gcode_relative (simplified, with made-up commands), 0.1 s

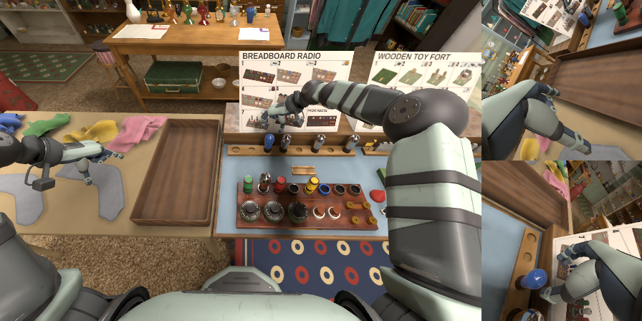R 643 -103 913, 0 0 -100, 51 86 0, 52, tips 13 7 105, 20 72 106, 5 72 106, -8 34 55. L 403 387 974, 0 0 -100, -86 50 0, 61, tips 12 11 103, 13 -89 104, 5 -36 62, -9 -34 55. Base. Camera 129 13 1396, 59 0 -81, 2 -100 1

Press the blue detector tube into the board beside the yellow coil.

T1 G91 G1 X0.5 Y-0.4 Z-0.4
T2 G91 G1 X0.0 Y0.0 Z0.0 A0.0 B0.0 C0.0 S61.3
